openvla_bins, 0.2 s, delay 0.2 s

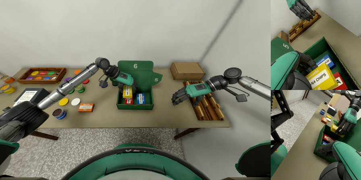R 269 77 491, -15 70 70, -99 -13 -8, 96, tips 15 -12 123, 21 106 124, 4 106 125, -12 107 122, -28 105 102. L -46 9 554, -1 60 80, -100 -1 0, 51, tips 15 -13 125, 21 -79 126, 4 -79 126, -12 -79 122, -27 -75 109. Base. Head 0 49. Camera 1346, 0 -60 -80

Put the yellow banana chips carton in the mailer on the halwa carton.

128 128 128 128 128 128 255 128 128 128 128 128 128 128 128 128 128 128 128 128 128 128 128 138 141 128 128 128 96 128 128 128 128 128 128 128 128 128 128 128 128 128 128 128 128 128 128 128 128
